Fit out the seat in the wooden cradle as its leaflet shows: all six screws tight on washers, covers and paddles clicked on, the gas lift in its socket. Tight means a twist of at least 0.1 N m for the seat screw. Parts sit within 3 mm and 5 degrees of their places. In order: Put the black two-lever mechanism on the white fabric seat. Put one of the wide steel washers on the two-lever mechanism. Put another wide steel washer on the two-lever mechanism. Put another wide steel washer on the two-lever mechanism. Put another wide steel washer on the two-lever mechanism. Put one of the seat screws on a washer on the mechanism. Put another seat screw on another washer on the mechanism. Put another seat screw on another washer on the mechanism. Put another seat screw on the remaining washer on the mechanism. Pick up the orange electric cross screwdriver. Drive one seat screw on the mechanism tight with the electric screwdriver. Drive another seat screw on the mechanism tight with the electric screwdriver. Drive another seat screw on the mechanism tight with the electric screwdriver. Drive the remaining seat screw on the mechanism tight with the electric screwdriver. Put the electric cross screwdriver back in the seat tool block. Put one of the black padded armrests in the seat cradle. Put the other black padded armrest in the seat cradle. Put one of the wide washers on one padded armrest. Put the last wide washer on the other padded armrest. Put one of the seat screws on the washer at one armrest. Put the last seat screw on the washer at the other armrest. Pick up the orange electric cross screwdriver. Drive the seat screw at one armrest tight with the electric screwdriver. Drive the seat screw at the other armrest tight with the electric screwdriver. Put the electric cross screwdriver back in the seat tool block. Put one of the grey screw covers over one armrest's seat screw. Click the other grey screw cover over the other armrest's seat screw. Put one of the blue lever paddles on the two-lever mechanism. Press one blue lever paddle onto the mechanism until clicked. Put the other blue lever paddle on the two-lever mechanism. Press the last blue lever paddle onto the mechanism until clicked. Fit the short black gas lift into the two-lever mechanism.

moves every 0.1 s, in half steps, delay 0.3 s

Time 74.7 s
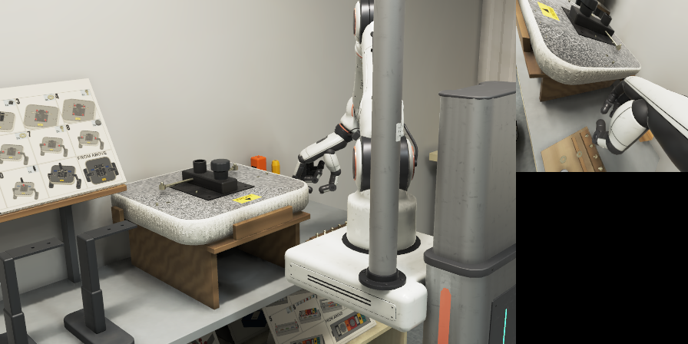C517 R544659691497600498402497520005t524547655i525586657m509561605r486557593l470556584e572527616

R549572483503510500500
R536556487503508500500
R524536490
R513518495
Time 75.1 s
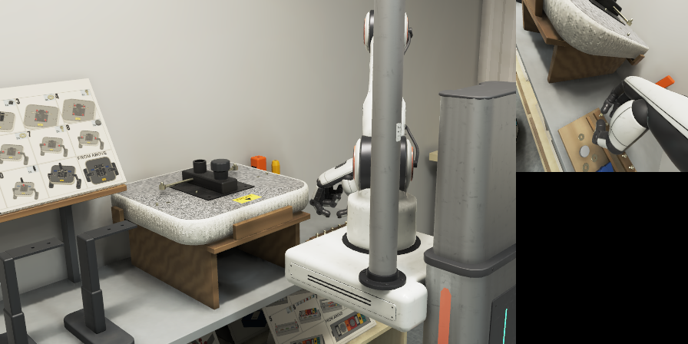C517 R557677688496600500404496527005t524547655i525586657m509561605r486557593l470556584e580534623

hold
hold
hold
hold
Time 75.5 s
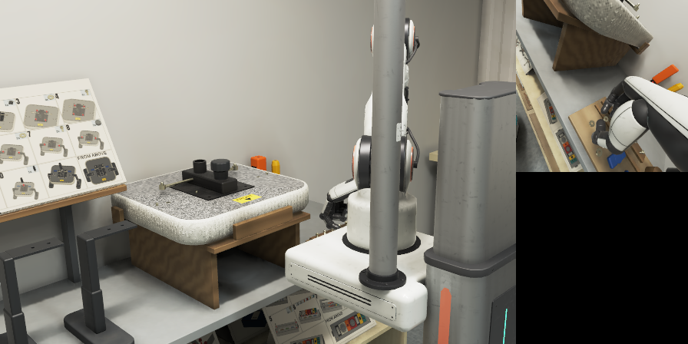C517 R561684687496600501405496530005t524547655i525586657m509561605r486557593l470556584e582537625

hold
hold
R497498498
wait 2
R498500499500502500500
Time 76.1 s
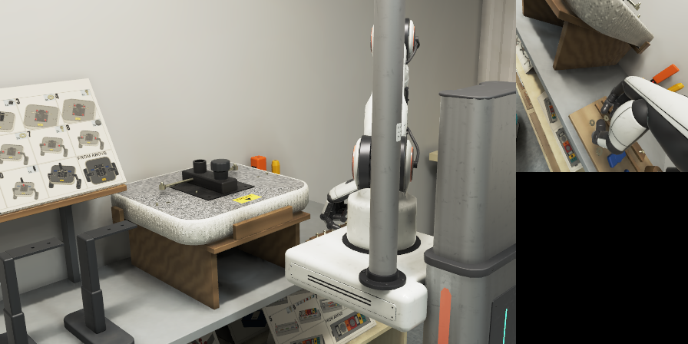C517 R562684687496600501405496530005t524547655i525586657m509561605r486557593l470556584e582537625

hold
hold
R501504498
R501514498
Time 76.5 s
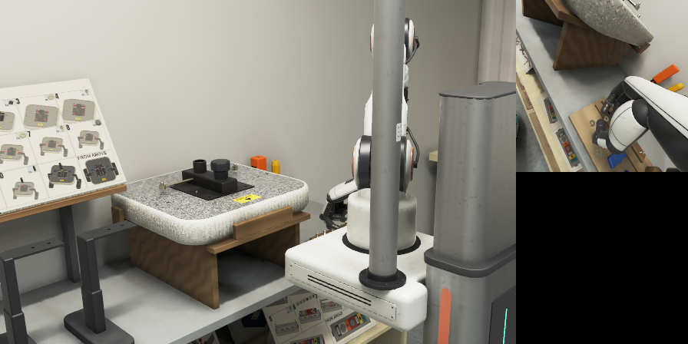C517 R561685687496600501405496531005t524547655i525586657m509561605r486557593l470556584e582537625

R500530497
R500540497
R500538497
R500528497
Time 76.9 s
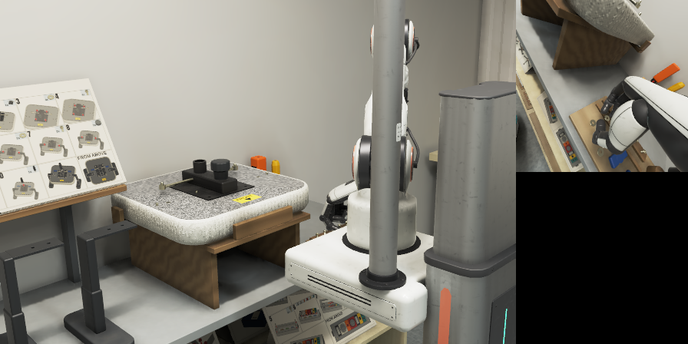C517 R561687687496600501405496531005t524547655i525586657m509561605r486557593l470556584e582539627

R500518497
R500512497
hold
hold
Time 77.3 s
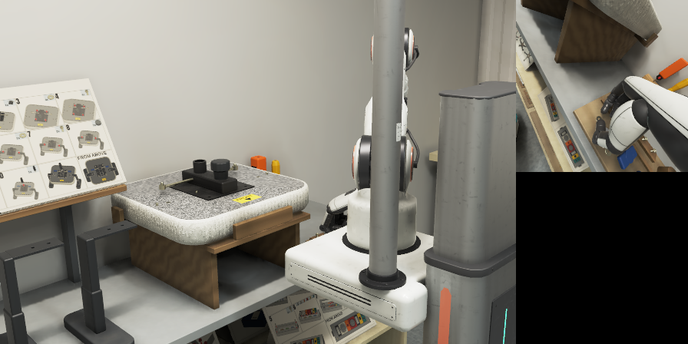C517 R561695686496600501405496531005t524547655i525586657m509561605r486557593l470556584e583544630

Rt500503500i500497500
Rt500505500i500495500
R498500499
Rt500504500i500495500
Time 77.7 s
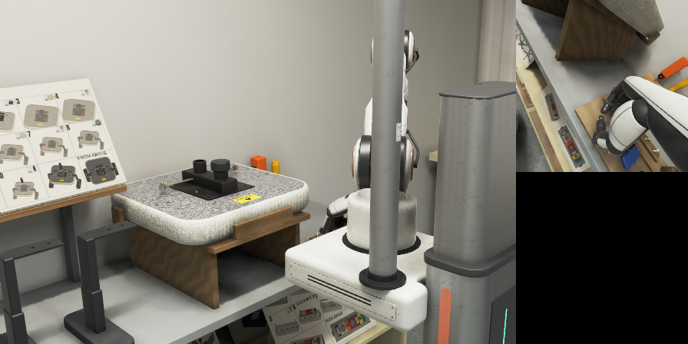C517 R561696686496600501405496531004t524548655i525586657m509561605r486557593l470556584e584544631

Rt500498500i500499500
R501502498t500501499i500498499m500501499r500500499l500500499
R501502498t501502498i501497498m500500496r500500496l501500496
Rt501504498i501495498m500500495
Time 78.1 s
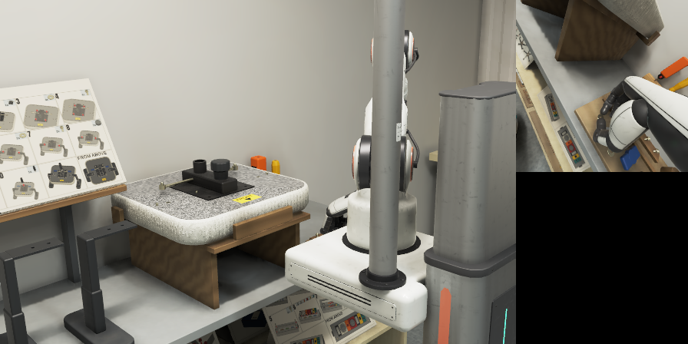C517 R561696687496600501405496531000t524551655i525583657m509561605r486557593l470556584e583544631

Rm500500495r500500496l501501496
Rm500500495r500500496l501501496
Rm500500496r500500496
R500498497m500500496r500501496l500501497
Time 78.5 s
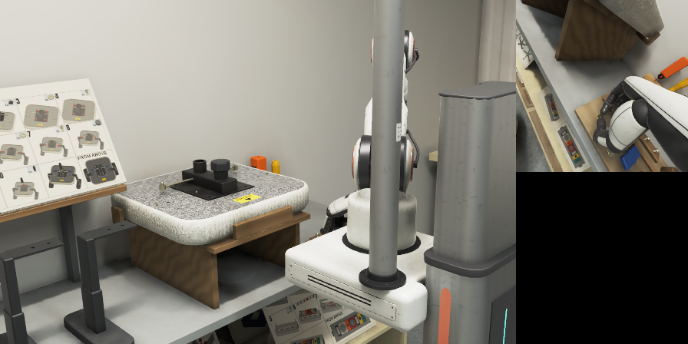C517 R561696687496600501405496531000t524551655i526582656m509562600r486557589l470556580e583544631

R500490497m500500496r499501497l500501497
R501482498t500503499i500496499m500501497r499501497
R500474500t500502499i500497499m500501499r499502499
R497466498m500501501r500502501l500500501
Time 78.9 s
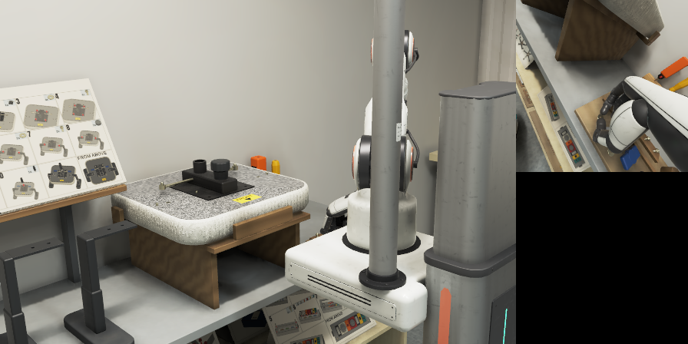C517 R561695686496600501405496531000t524551655i526582657m509562594r486557584l470557576e583544630

R488448496500504500500m500500502l500500502
R479430495500506500500m500500503r500500502
R470414494500508500500
R464404492499510502500
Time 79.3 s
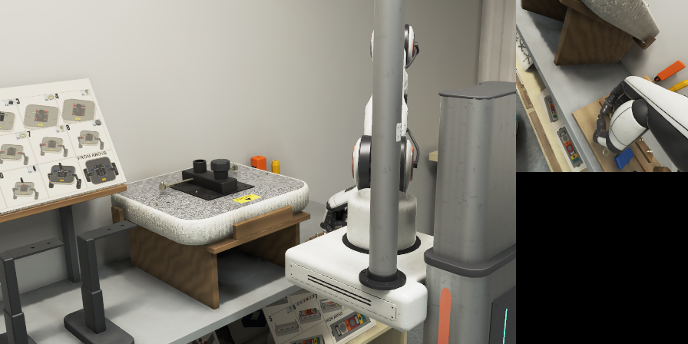C517 R561689686497600501405496531001t524551655i525582657m509563594r486559584l469558576e583540628

R458398490499510502500t500503499
R455402487499510502500i501496498m500500499r500501499
R452404485499510502500t500504499l501500499
R450406484499508502500m500500497r500501498
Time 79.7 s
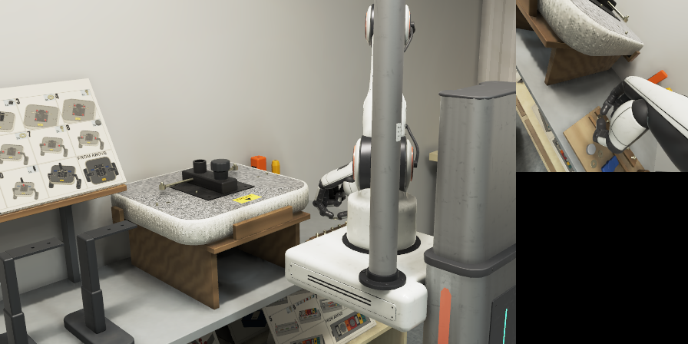C517 R554670685496600502407496538000t524551655i525582657m509563596r486558585l469558577e577528616

R446408483499508502500r499501497l500501498
R440410481499510502500m500501497
R434418475499508502500t501504498
R429424472499506502500
